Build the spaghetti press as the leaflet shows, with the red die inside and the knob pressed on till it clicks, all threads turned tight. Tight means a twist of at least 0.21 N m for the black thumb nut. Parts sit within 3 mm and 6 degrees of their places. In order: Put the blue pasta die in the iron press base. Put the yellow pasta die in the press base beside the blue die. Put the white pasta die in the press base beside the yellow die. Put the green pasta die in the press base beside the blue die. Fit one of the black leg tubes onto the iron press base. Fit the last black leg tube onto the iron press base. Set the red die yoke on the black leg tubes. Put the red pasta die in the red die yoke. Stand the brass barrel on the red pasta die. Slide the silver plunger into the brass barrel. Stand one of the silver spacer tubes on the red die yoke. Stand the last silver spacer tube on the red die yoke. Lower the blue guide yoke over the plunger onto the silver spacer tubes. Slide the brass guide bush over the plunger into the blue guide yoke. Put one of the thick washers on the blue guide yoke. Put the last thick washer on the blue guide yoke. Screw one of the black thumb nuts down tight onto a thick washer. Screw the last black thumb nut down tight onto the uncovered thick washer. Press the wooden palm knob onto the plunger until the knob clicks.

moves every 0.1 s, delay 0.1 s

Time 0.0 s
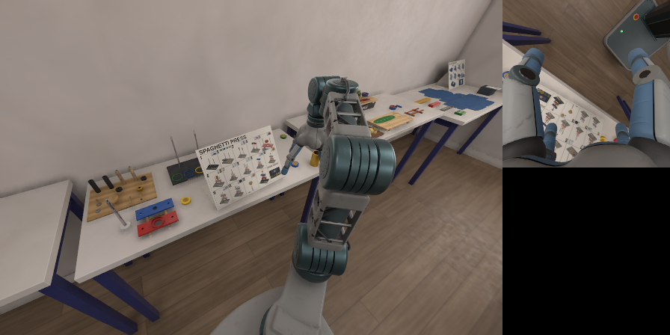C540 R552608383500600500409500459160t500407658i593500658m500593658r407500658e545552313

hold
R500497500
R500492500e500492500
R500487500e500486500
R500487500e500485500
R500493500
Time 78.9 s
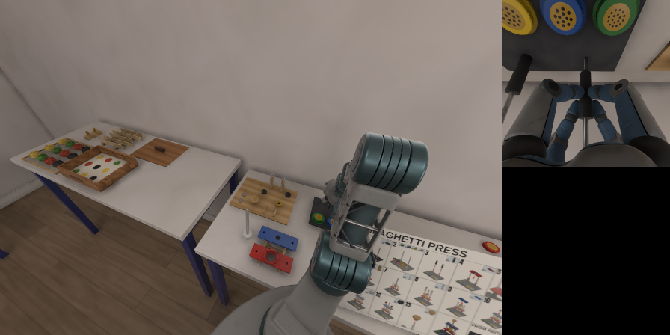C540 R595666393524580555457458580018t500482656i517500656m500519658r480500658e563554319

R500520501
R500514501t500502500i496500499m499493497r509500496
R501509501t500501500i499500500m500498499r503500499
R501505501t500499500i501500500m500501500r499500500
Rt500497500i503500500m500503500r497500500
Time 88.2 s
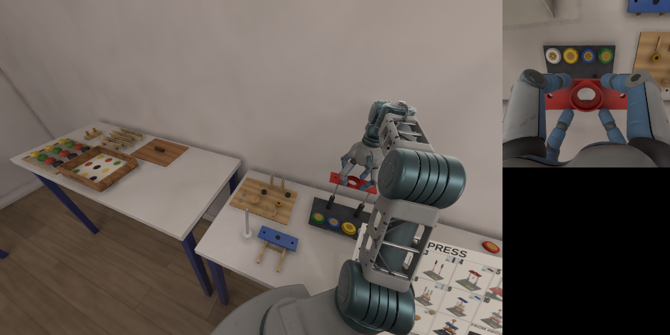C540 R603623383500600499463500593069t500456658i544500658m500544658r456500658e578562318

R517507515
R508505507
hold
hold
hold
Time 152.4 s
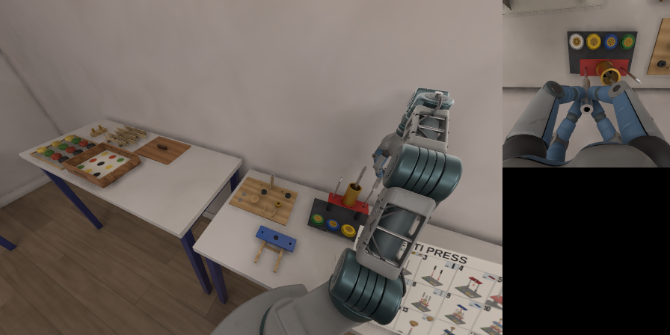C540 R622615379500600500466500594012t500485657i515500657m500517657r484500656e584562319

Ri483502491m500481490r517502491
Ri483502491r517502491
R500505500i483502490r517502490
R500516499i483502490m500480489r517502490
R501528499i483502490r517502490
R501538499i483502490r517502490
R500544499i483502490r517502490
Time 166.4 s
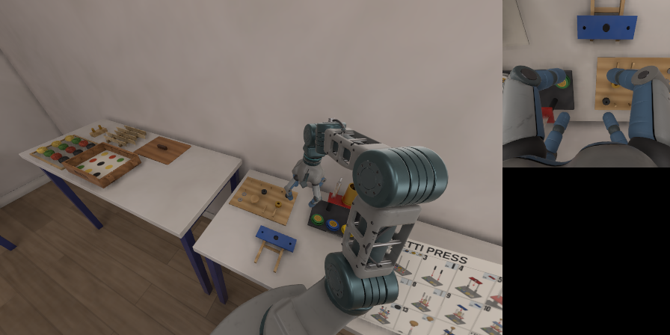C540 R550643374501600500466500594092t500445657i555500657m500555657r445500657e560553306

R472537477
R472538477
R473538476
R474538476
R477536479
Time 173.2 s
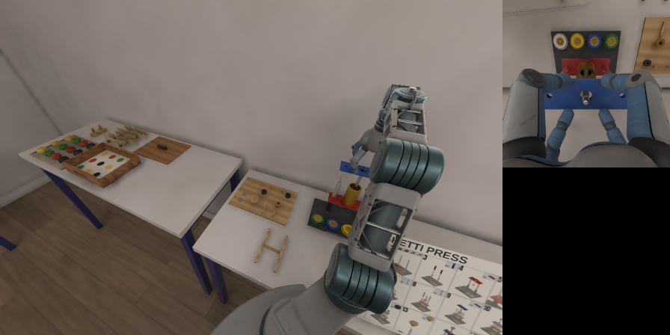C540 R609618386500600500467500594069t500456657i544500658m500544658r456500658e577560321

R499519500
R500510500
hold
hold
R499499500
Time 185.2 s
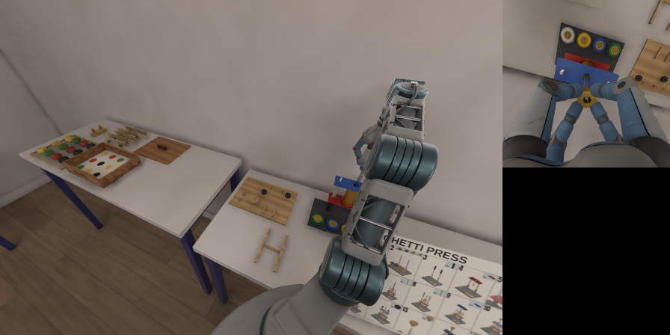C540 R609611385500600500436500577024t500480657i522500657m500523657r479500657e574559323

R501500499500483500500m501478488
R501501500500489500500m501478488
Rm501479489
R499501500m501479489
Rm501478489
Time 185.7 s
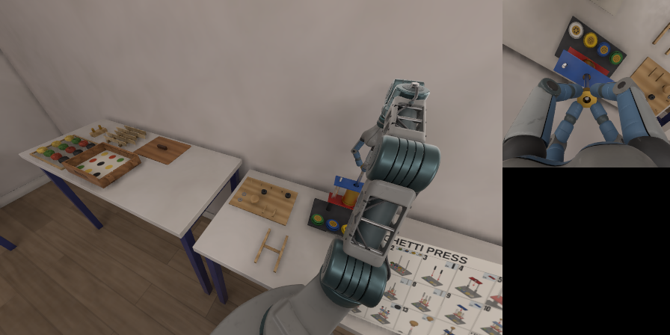C540 R609611385500600500422500562024t500480657i522500657m500523657r479500657e575559323

Rm501478489
Rm501478488
Rm501478488
R500506500m501478488
R500517500m502478488
R501528500m502478488
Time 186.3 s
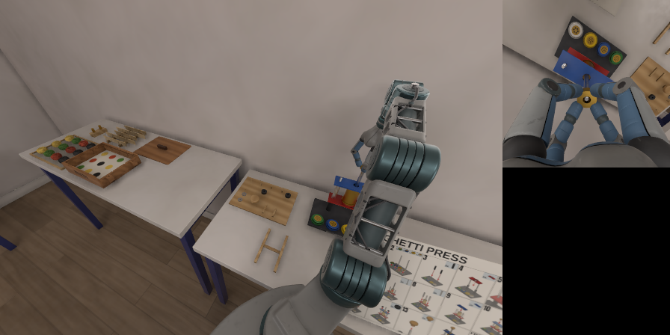C540 R609613385500600500422500562024t500480657i522500657m500523657r479500657e575559322

R500535500m502478488e504502495
R500534499m502478488
R500528499m502478488
R500521500m502478488
R499516500m502478488
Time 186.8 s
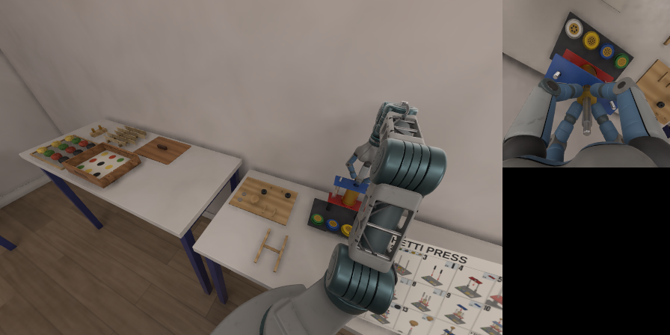C540 R609629385500600500422500563024t500480657i522500657m500523657r479500657e576560321

R500509500m502478488
R500503500m502478488
Rm502478488
Rm502478489
Rt500512495m502478489
Rm502478489
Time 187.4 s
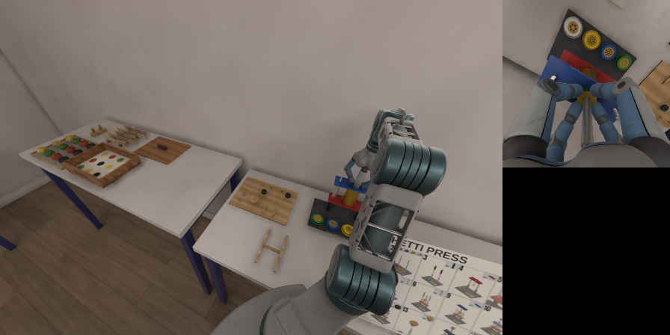C540 R609633385500600500422500562024t500480657i522500657m500523657r479500657e576560321

R500501500m502478488
Rt500510496i484500492m501484492r515500492
R500502500t500503499i495500498m501494498r505500498
Rt500499500i501500500m500501500r499500500
Rt500497500i503500500m500503500r497500500
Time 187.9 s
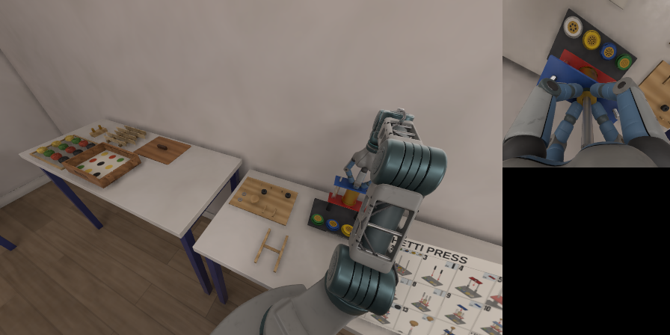C540 R609634385500600500422500562025t500479658i523500657m500523657r478500657e577560321

Rt500495500i505500500m500505500r495500500
Rt500493500i506500500m500505500r494500500
Ri503500500m500503500r497500500
Rt500498500m500501500
R499492500
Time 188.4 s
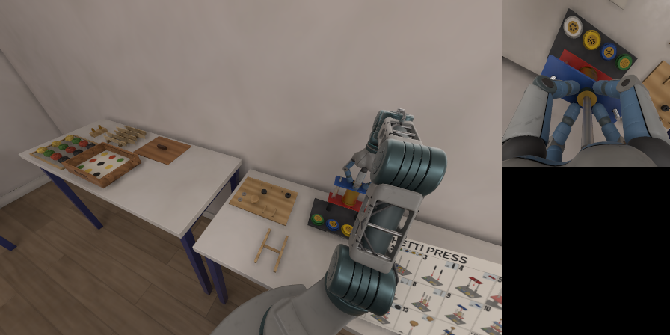C540 R609634385500600500422500562039t500471658i528500657m500529658r472500657e577560321

R499477500
R500474500
R500486500
hold
R500500500
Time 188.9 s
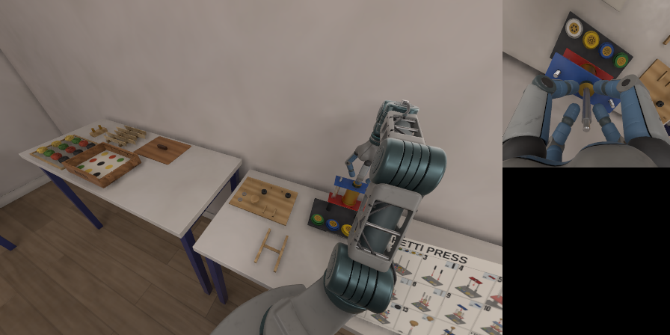C540 R609626385500600500422500563038t500472658i528500657m500529658r472500657e576559321

hold
Rt500499500i501500501r499500500
Rt500491503i515500504m500509503r487500504
Rt500470506i544500505m500530506r456500505
Rt500451503i571500494m500551503r428500495
Rt500450497i576500479m500553497r423500479
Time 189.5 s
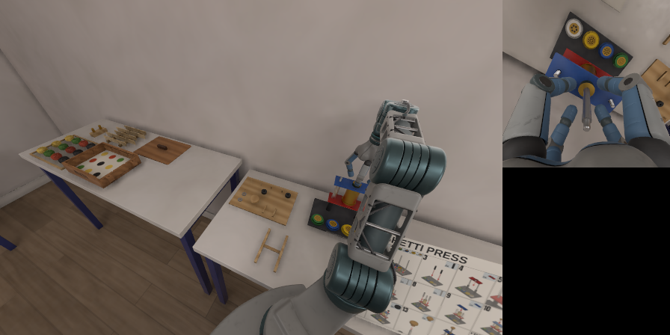C540 R609626385500600500422500562077t500451663i556500663m500547663r445500663e576559321

Rt500465494i554500476m500538494r445500476
Rm500519495
Ri512500491r488500491
Ri504500497
R500498500i502500498
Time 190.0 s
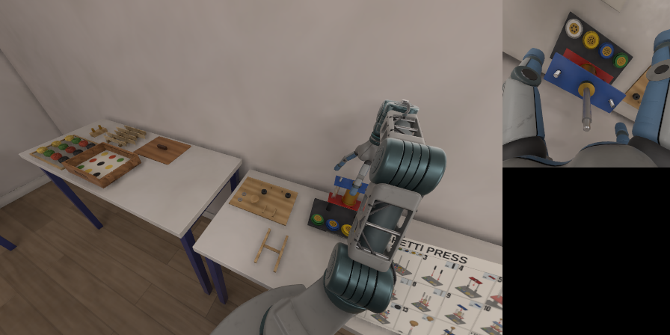C540 R609626385500600500422500562160t500407658i623500639m500593658r377500640e576559321

R500487500
R500473500t500506500m500495500
R500461500t500512500m500489500
R497456500500499500500m500489499
R482462500500497500500t500510499m500490499
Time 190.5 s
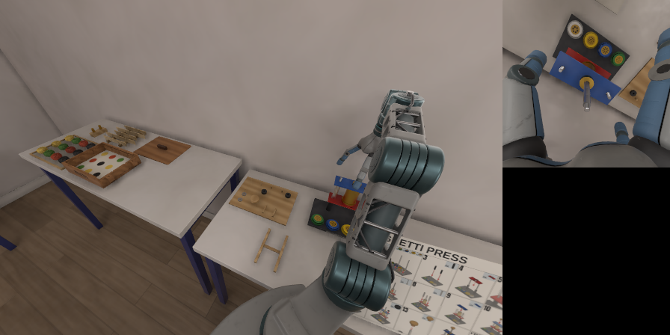C540 R609613385500600500422500562150t500416658i624500638m500585658r376500639e575559322

R466474501499495500500t500510499m500490499
R453491501499494500500t500511500m500489500
R449506502500494500500t500512500m500488500
R448514503500494501500t500512500m500488500
R449517506500494501500t500511500m500488500e485496493
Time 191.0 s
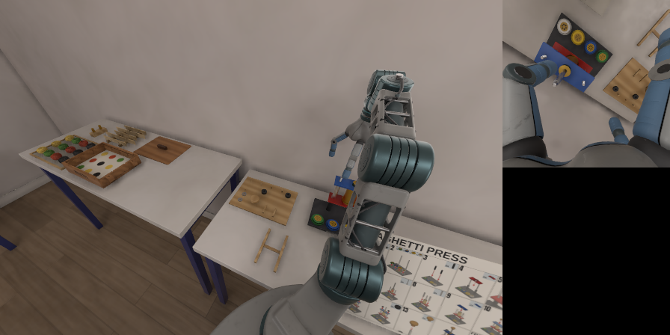C540 R588607386500600500416500555117t500433658i624500638m500569658r376500639e565555318

R450520511499494500500t500512500m500488500
R453521513500494500500t500512500m500488500
R454522518500493500500t500512500m500488500
R456523521500494500500t500512500m500488500
R458525524500494501500t500512500m500488500
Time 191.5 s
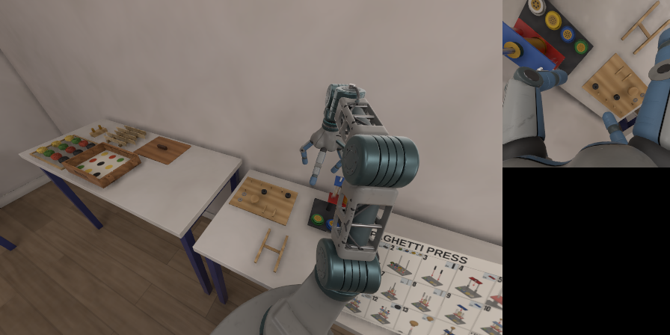C540 R563618393500600500411501545080t500452658i624500638m500551658r376500639e557555322

R458526525500494501500t500513500m500488500
R460525526500494500500t500513500m500488500
R462525528501494500500t500512500m500488500
R462526529501493500500t500506500m500488500
R462528527501494500500t500502499m500497499
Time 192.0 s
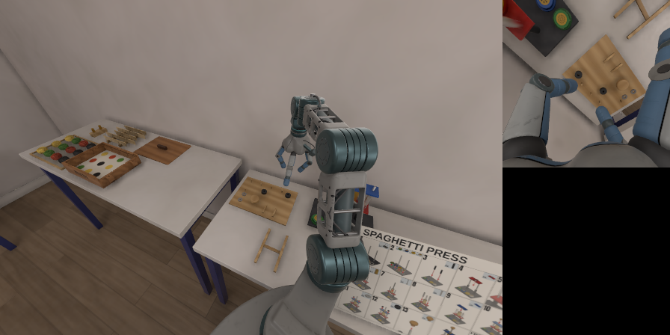C540 R542631407500600499406501535042t500472658i624500638m500533658r376500639e548560337

R462529526501494501500t500507498i499500501m500491497r501500501
R462529524501494501500t500503499i500500501m500496499r500500499
R462531521500494500500t500506498i498500502m500489497r502500502
R460533517500494500500t500498501i501500500m500500501r499500499
R460535512501494500500t500502499i499500501m500497499r501500501
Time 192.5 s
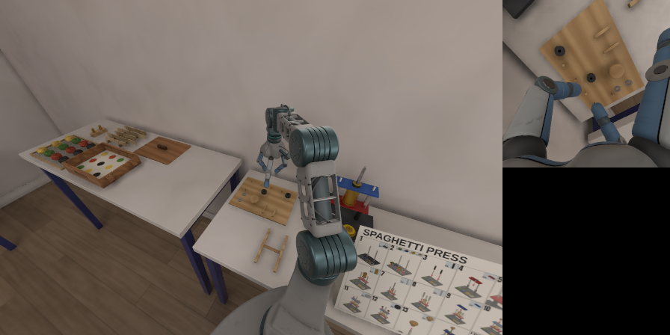C540 R521647419500600499403500524025t500478656i623500639m500522655r377500639e535569352

R462535507501494500500t500497501i501500499m500504502r499500499
R463537499501494500500t500497501
R464539494501494500500e482514506
R468537491501494500500
R473533492500495501500
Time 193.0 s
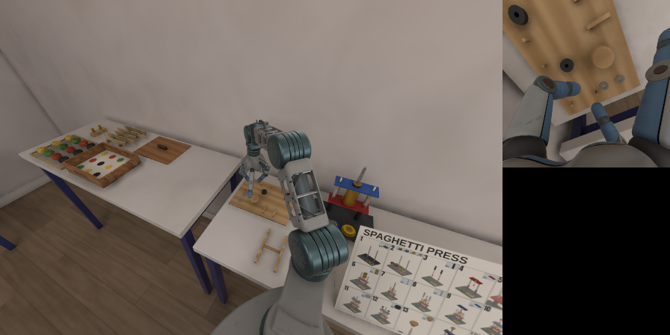C540 R501667420501600500401501513032t500474657i624500638m500525657r376500638e524577358

R479528494500496501500
R486522496500497500500
R494512497
hold
R500500500
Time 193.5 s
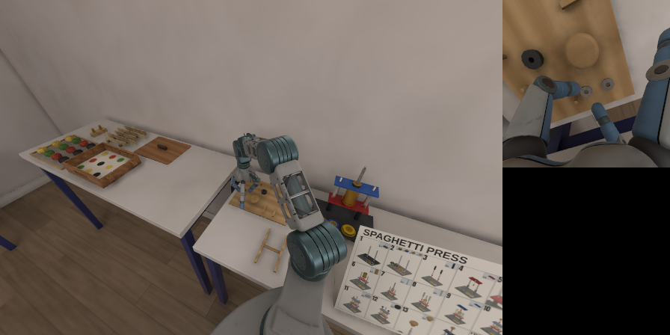C540 R493679418501600500400501507033t500474657i624500638m500526657r376500638e520581360

hold
hold
R499506502498500501500
R498511504497500501500
R498513504496500500500
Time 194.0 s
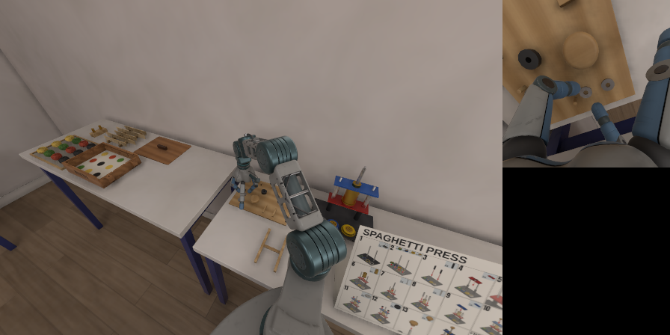C540 R493681419500600497400500508033t500474657i624500638m500526657r376500638e519583362

R499510502496500500500
R500506500
R500502500
hold
hold
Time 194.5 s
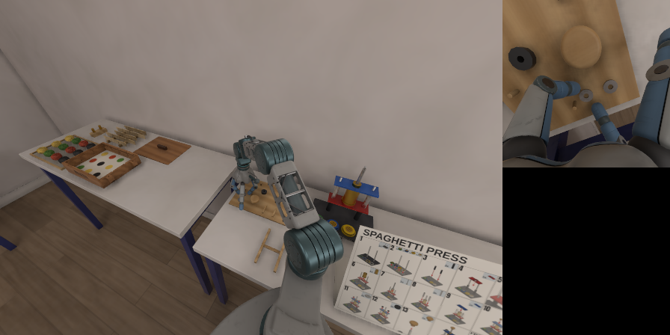C540 R492684419500600494400500508033t500474657i624500638m500526657r376500638e518586364

hold
Rt500504500m500496500
R500501500
Rt500505500m500496500
Rt500504500m500496500
R500502500t500504500m500496500
Rt500505500m500496500
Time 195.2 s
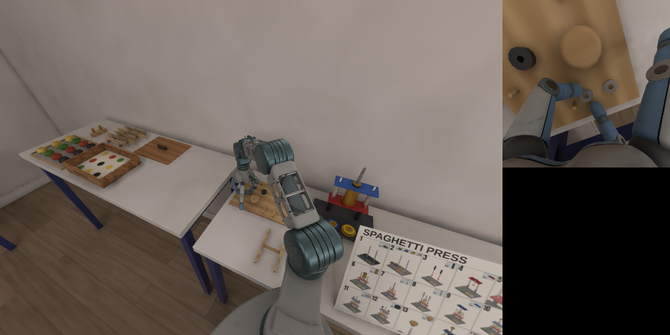C540 R492684419500600494400500508022t500480657i624500638m500521657r376500638e518586364

R500501500m500496500
Rt500505500m500496500
Rt500505500m500496500
Rt500505500m500496500
Rt500505500m500495500
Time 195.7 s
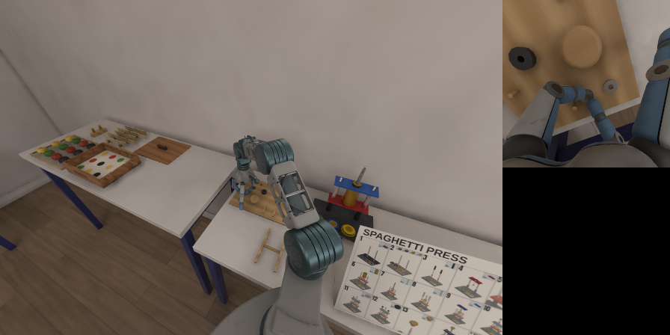C540 R492684419500600494400500508009t500487657i624500638m500515657r376500638e518586364

Rt500505500
Rt500501500m500501500
Rt500503498i499500501m500496497r501500501
Rt500505496i494500505m500491495r506500505
R500501500t500506496i493500506m500489494r507500506
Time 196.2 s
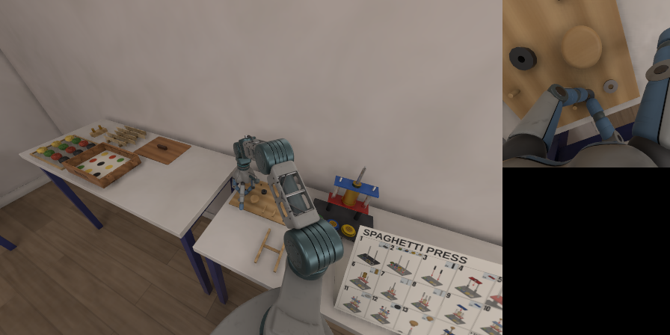C540 R492684419500600494400500508005t500490657i622500640m500513657r378500640e518586364

Ri493500505r507500506
Ri493500505r507500505
Ri493500505r507500505
Ri493500505r507500505
Ri493500505r507500505
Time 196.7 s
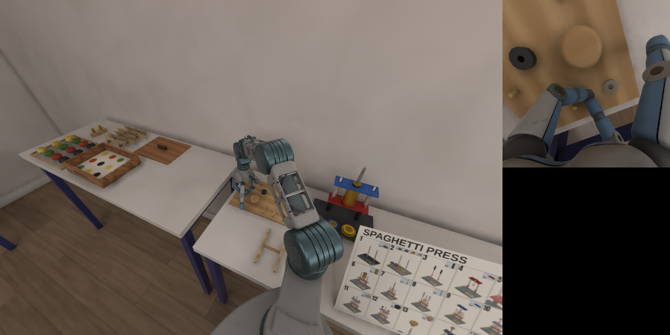C540 R492684419500600494400500508005t500490657i611500648m500513657r389500648e518586364

Ri493500504r507500505
Ri493500504r506500504
Ri492500504r503500502
Ri493500504r501500500
hold
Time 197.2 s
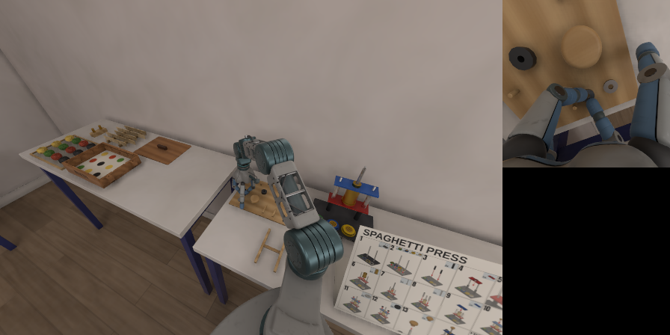C540 R492684419500600494400500508005t500490657i601500654m500513657r396500653e518586364

hold
Ri498500501r503500502
Rr505500502
hold
hold
R500495500501500500500r504500502
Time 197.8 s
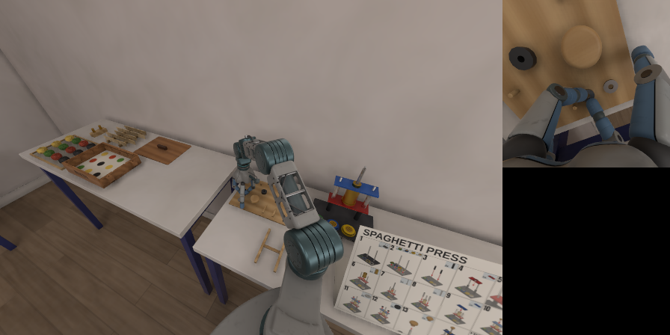C540 R492684419500600494400500508005t500490657i598500656m500513657r400500654e518586364

R500490499502500500500
R499481499504499500500
R501474498505500500500
R509470491503503499500
R519469483501507499500
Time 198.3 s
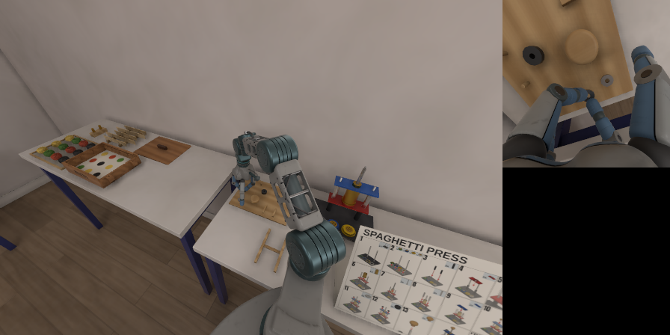C540 R494673418500600500400500509005t500490657i598500656m500513657r403500656e521578358

R527467477500509500500
R532466472499510500500
R534467470499510500500
R535468470499511500500
R536467471499511500500
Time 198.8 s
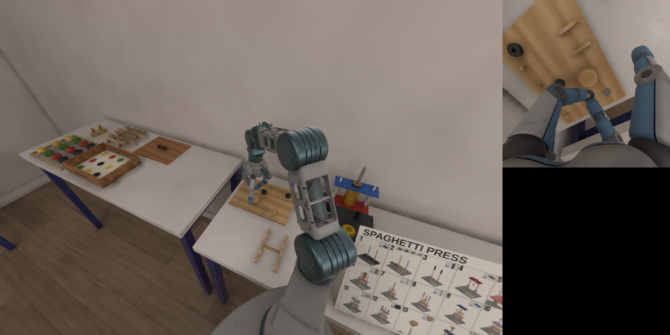C540 R510656404500600501404500527005t500490657i598500656m500513657r403500656e535563341

R537467473499510500500
R538468475499510500500
R540468477499510500500
R541468478499511500500
R542468479499511499500
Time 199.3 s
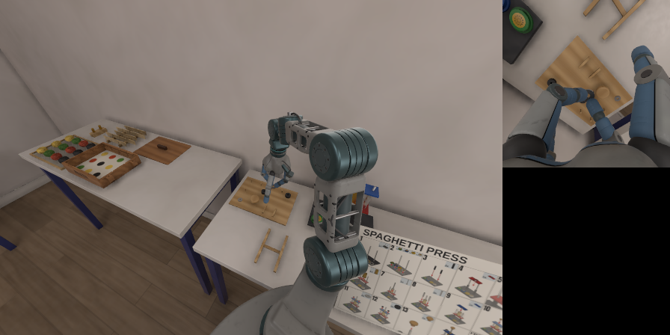C540 R530639390499600501410499545005t500490657i598500656m500513657r403500656e548555322

R543468481499510499500
R543467483499510500500e520497475
R544468484499511500500
R545469484499511500500
R544469486499510500500
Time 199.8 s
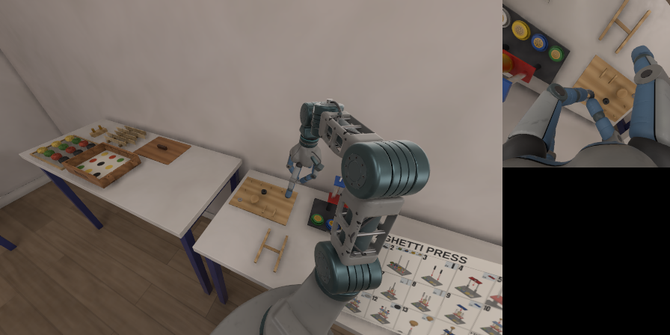C540 R553622381500600500421499561005t500490657i598500656m500513657r403500656e558552309

R544469487499510499500
R546471487500510499500
R547473488500510500500
R549477490500511500500
R551481492500511500500
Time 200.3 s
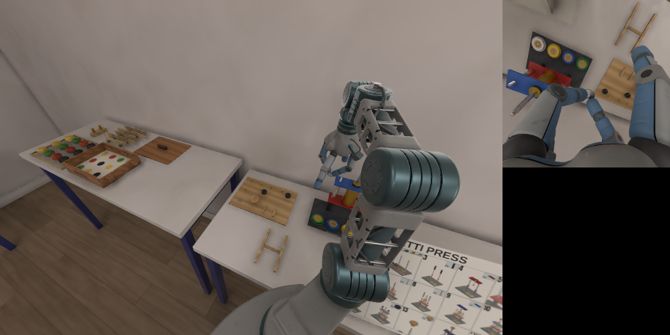C540 R578607374500600500434500575005t500490657i598500656m500513657r403500656e562552304

R553486495499510500500
R555491498499510500500
R555501504500511499500
R553511509500511499500
R549522511500510499500
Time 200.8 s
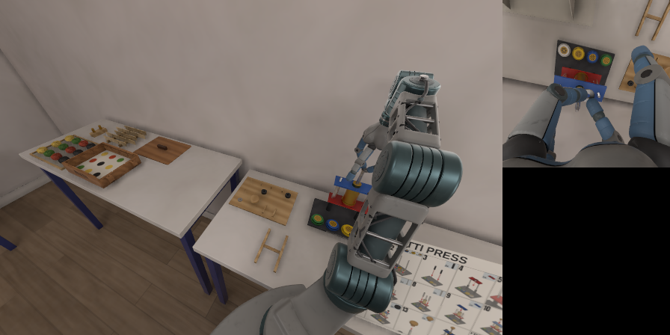C540 R606604374499600500449500586005t500490657i598500656m500513657r403500656e573556313

R544530512500510499500
R534536510501510499500
R524538508501509499500
R513535505501507500500
R505528503500504499500
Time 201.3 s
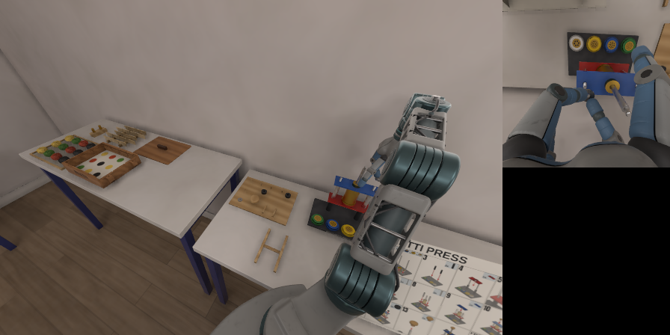C540 R623622378499600500464500593005t500490657i597500656m500513657r403500656e582561319

R500516501500502499500
R499505500
hold
hold
R499500500
R499501500
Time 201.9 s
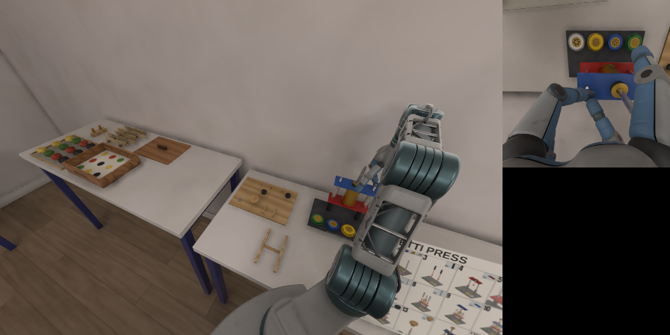C540 R623626378500600500466500594005t500490657i597500656m500513657r403500656e582561319

R500502500
R501504501
R501504500
R500504500
R500504500
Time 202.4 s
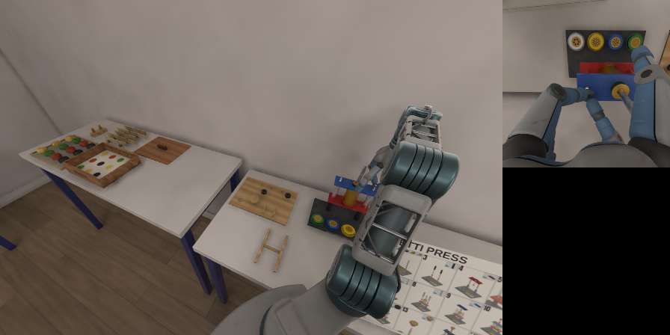C540 R623628378500600500466501594005t500490657i597500656m500513657r403500656e582561319

R499505500
R500505500
R500503500
hold
hold
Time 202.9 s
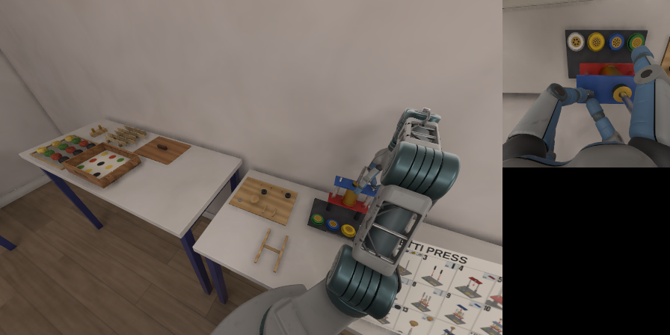C540 R623630379500600500466500594005t500490657i597500656m500513657r403500656e582561320

hold
Rt500505497i502500499m500491495r497500498
Rt500498499i513500493m500499498r487500493
Rt500490500i519500489m500507500r481500488
Rt500488501i515500491m500511501r478500485
Rt500490501i513500490r484500488
Rr491500493
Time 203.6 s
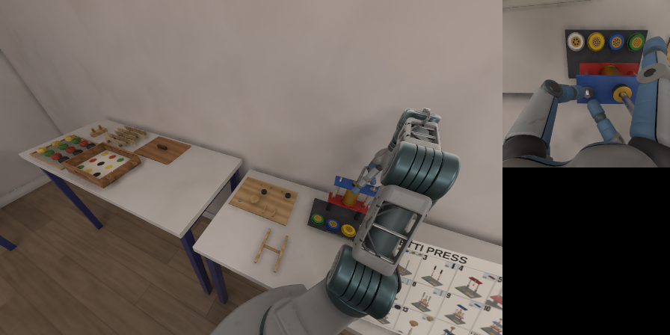C540 R623630379500600500466500594022t500479657i615500646m500520657r382500643e582561320

Ri506500495
Ri505500495
Rr499500499
hold
Ri501500499
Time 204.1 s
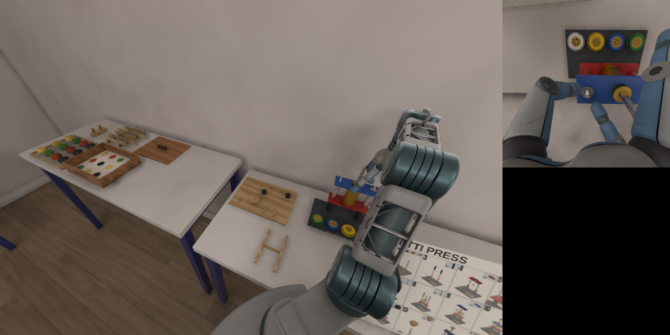C540 R623630379500600500466500594028t500476657i624500638m500524658r376500638e582561320

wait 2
R499487500t500498500m500502500
R498473501
R495461502500499500500t500498500
R491455504500498500500
R483454508500497500500e488498513
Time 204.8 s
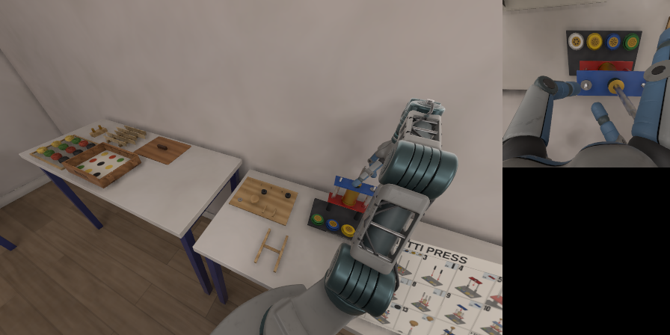C540 R622617379500600500465500594032t500474657i624500638m500526658r376500638e580560321

R474457512500497500500
R464465517499497500500
R458473519499497500500
R454483521
R451491523500498500500
